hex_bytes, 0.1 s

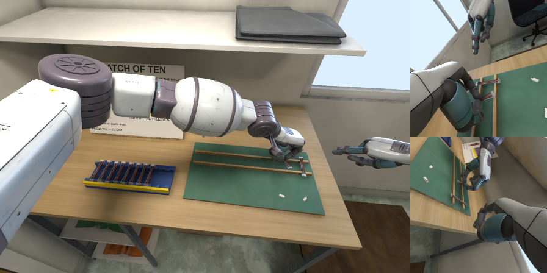R 531 540 414, 9 91 41, -80 -18 57, 0, tips 44 96 117, 40 136 150, 8 49 80. L 290 582 454, 8 100 3, -95 8 -31, 0, tips 24 -45 132, 28 -67 135, 9 -55 82. Base. Head 0 46. Camera 630, 0 72 70, 100 0 0

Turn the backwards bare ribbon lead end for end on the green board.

800800800800800800FFF8008008008008008008008008007D68337EB80C7E66AFFFF800800800800800800800800800800800800800800
